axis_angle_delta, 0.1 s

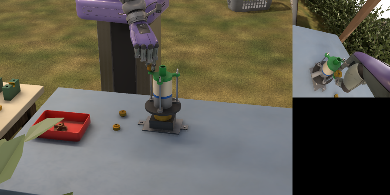R 548 358 1003, 1 1 -100, 76 65 1, 2, tips 15 31 122, 20 63 123, 7 33 70, -8 29 64, -17 31 57. Base. Camera 1735 777 1561, -83 -30 -47, -33 94 -2

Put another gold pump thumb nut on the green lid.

position: -0.2 0.1 -0.1; rotation: 0.00 0.00 -1.00 19.0; gripper: 0.0; thumb: 0.3 2.3 -0.9; index: 0.0 -2.3 -0.8; middle: 0.0 0.0 0.1; ring: -0.1 0.0 -0.1; little: 0.1 0.0 0.1
base: 0.0 0.0 0.0
